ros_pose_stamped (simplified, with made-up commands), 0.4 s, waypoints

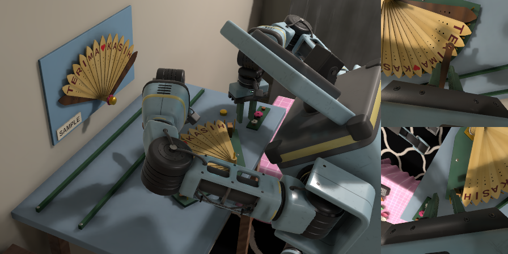R 384 -157 895, 0 0 -100, 66 75 0, 29. L 528 77 892, 0 -1 -100, 49 87 -1, 18. Base. Camera 45 1042 1700, 33 -75 -57, -91 -42 3
right_pose: {position: {x: 0.3845, y: -0.1566, z: 0.8945}, orientation: {x: -0.355, y: -0.935, z: -0.002, w: 0.001}}
right_gripper: {position: 0.0294}
left_pose: {position: {x: 0.5284, y: 0.0768, z: 0.8921}, orientation: {x: 0.255, y: 0.967, z: -0.006, w: 0.003}}
left_gripper: {position: 0.0185}
base: {forward: 0.0000, left: 0.0000, turn_left: 0.000}

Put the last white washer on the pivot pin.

right_pose: {position: {x: 0.3807, y: -0.2529, z: 0.8557}, orientation: {x: -0.266, y: -0.964, z: -0.001, w: -0.003}}
left_pose: {position: {x: 0.4454, y: -0.0036, z: 0.8929}, orientation: {x: 0.425, y: 0.905, z: -0.005, w: 0.001}}
left_gripper: {position: 0.0118}
base: {forward: 0.0001, left: -0.0001, turn_left: 0.000}
